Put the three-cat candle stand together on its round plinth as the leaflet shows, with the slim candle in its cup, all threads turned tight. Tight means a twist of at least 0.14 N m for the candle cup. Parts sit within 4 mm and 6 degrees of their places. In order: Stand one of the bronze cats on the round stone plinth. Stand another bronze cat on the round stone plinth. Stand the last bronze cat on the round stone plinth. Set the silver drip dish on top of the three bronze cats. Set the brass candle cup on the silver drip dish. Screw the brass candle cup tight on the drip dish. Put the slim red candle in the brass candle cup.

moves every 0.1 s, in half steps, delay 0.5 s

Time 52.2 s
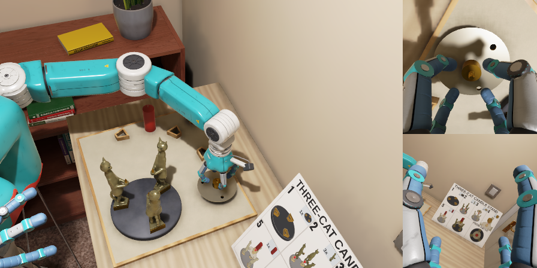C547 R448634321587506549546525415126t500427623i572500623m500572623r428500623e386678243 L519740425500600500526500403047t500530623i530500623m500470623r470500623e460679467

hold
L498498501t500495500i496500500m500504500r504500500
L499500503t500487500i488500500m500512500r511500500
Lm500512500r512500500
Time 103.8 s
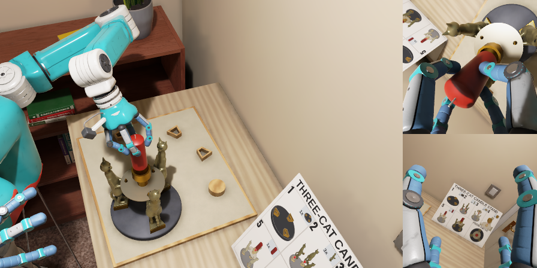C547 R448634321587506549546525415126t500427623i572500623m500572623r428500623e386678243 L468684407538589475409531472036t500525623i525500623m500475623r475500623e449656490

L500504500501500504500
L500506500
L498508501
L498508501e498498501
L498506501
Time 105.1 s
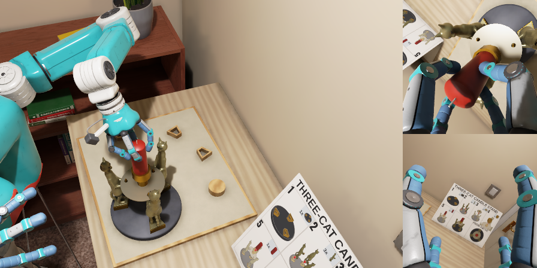C547 R448634321587506549546525415126t500427623i572500623m500572623r428500623e386678243 L468689407536590475408529472036t500525623i525500623m500475623r475500623e449658490

L498506501
L498506501i493501498r507501498
L498508501i493501498r507501498
L497506499i492501498r507501498
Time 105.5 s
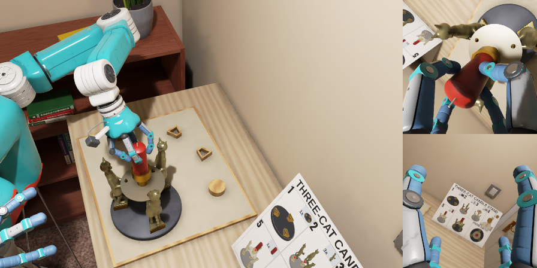C547 R448634321587506549546525415126t500427623i572500623m500572623r428500623e386678243 L468691407536590475408529472036t500525623i525500623m500475623r475500622e449659490

Li492501498r507501498
L498496501i492501498r507501498
Li492501498r507501498
Li492501497m500506498r507501497
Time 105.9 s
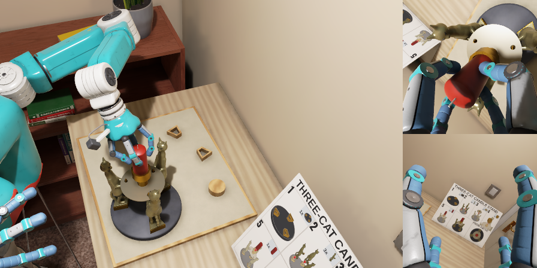C547 R448634321587506549546525415126t500427623i572500623m500572623r428500623e386678243 L468693407536590475408529472036t500525623i525500623m500475623r475500623e449660491

L498498501i493501497r507501497
Li493501497r507501497
Li493501498r507501498
Lt500497499i495501499m500504499r504501499
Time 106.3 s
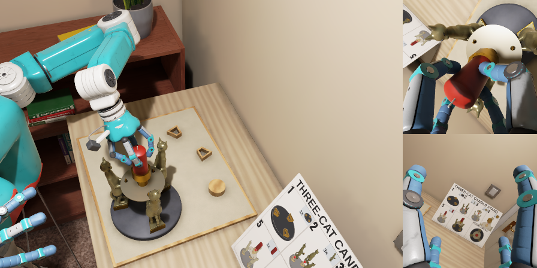C547 R448634321587506549546525415126t500427623i572500623m500572623r428500623e386678243 L468694407536590475408529472036t500525623i525500623m500475623r475500623e449660491

L498496501t500499500i499500500m500501500r501500500
Lt500501500i501500500m500499500r499500500
Lt500503500i502500500m500497500r497500500
Lt500504500i504500500m500496500r496500500
L500496500t500506500i508500500m500493500r494500500
L500490500t500514500i515500500m500486500r486500500
L498474501t500517500i517500499m500483500r484500500
L498452501t500513500r487500500
L498430501i508500500r492500500
L496416501
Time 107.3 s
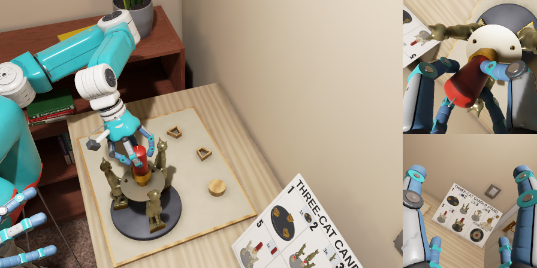C547 R448634321587506549546525415126t500427623i572500623m500572623r428500623e386678243 L468694407536590475408529472042t500528623i527500623m500473623r472500623e449660491

L495416510
L492424521
L490440535
L489452550
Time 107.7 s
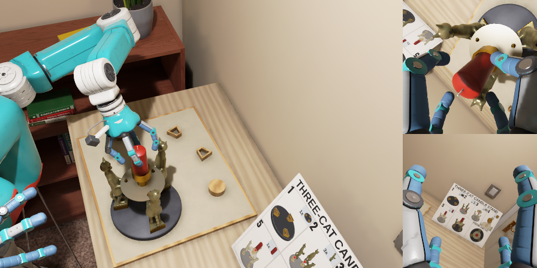C547 R448634321587506549546525415126t500427623i572500623m500572623r428500623e386678243 L468689407536590475408529472073t500544623i543500623m500457623r458500623e449658490

L484466570
L480476584
L479486584
L482494575
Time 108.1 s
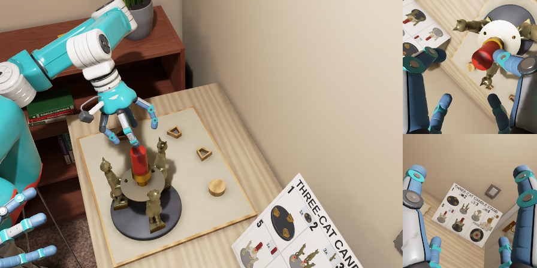C547 R448634321587506549546525415126t500427623i572500623m500572623r428500623e386678243 L467672409536590475408529473078t500546623i547500623m500454623r454500623e447650489

L486498555
L491498532e464496524
hold
hold
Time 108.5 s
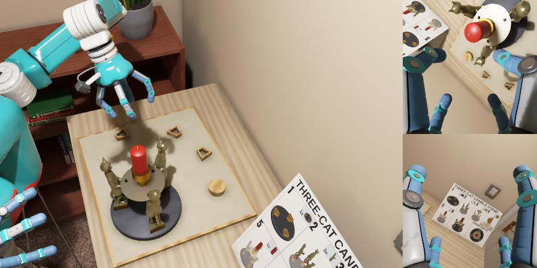C547 R448634321587506549546525415126t500427623i572500623m500572623r428500623e386678243 L465664424536590475408529473078t500546623i547500623m500454623r454500623e438649500

hold
hold
L498498501
hold
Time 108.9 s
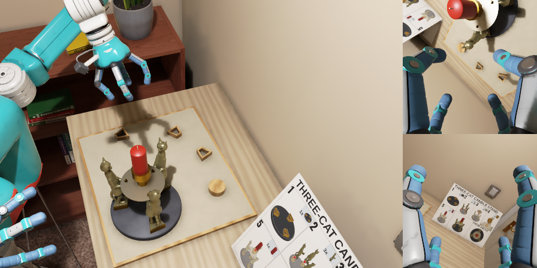C547 R448634321587506549546525415126t500427623i572500623m500572623r428500623e386678243 L462663436536590475408529473078t500546623i547500623m500454623r454500623e427649510

hold
hold
hold
hold
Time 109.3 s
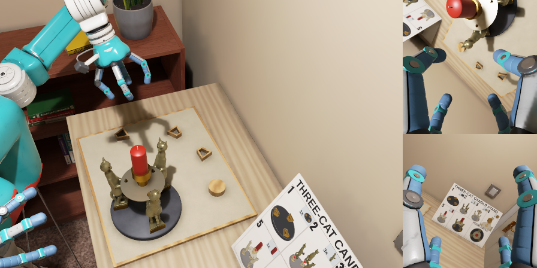C547 R448634321587506549546525415126t500427623i572500623m500572623r428500623e386678243 L462663436536590475408529473078t500546623i547500623m500454623r454500623e426649510

hold
hold
hold
hold
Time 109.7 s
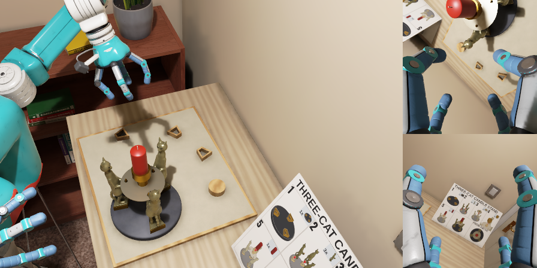C547 R448634321587506549546525415126t500427623i572500623m500572623r428500623e386678243 L462663436536590475408529473078t500546623i547500623m500454623r454500623e426649510

hold
hold
hold
hold
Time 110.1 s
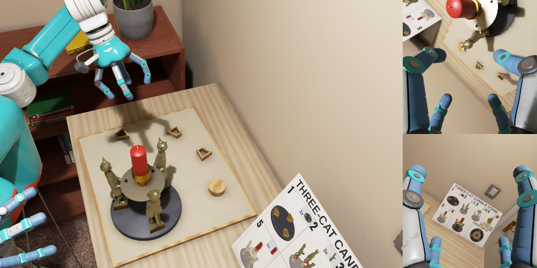C547 R448634321587506549546525415126t500427623i572500623m500572623r428500623e386678243 L462663436536590475408529473078t500546623i547500623m500454623r454500623e426649510

done
